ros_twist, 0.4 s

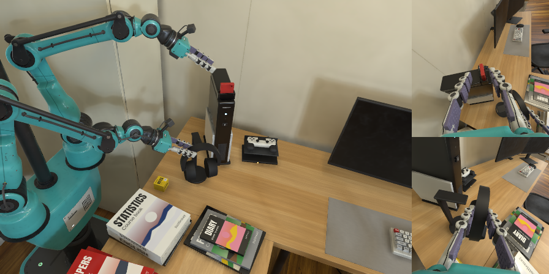R 504 262 247, 67 48 -56, 57 -82 -1, 27. L 504 442 541, 72 38 -58, 47 -89 0, 44. Camera 825 -543 1096, -23 71 -67, 94 34 5

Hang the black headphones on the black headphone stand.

right_twist: {linear: {x: -0.068, y: 0.102, z: -0.002}, angular: {x: 0.00, y: -0.01, z: 0.00}}
right_gripper: {position: 0.014}
left_twist: {linear: {x: 0.000, y: 0.000, z: 0.000}, angular: {x: 0.00, y: 0.00, z: 0.00}}
left_gripper: {position: 0.044}
